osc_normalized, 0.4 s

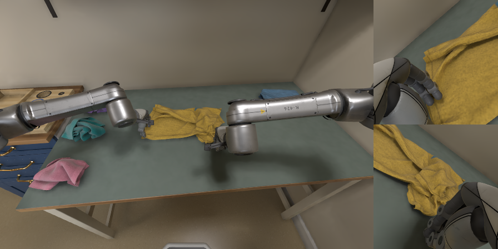R 507 -128 821, 3 0 -100, 100 0 3, 0, tips 18 47 133, 26 55 135, 7 53 134, -12 55 131. L 618 190 811, 3 0 -100, -100 1 -3, 44, tips 14 -21 134, 25 -81 135, 7 -81 135, -12 -81 131. Base. Head 0 46. Camera 136 0 1347, 69 0 -72, 0 -100 0

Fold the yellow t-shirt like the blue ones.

[0.000, 0.000, 0.000, 0.000, 0.000, 0.000, 0.99, -0.004, -0.097, 0.036, 0.014, 0.052, 0.026, 0.003, 0.025, 0.017, 0.000, 0.000, 0.000, -0.007, -0.007, -0.047, 0.000, 0.000, 0.000, 0.15, 0.000, 0.000, 0.000, 0.000, 0.000, 0.000, 0.000, 0.000, 0.000, 0.000, 0.000, 0.000, 0.000, 0.000, 0.000, 0.000, 0.000]
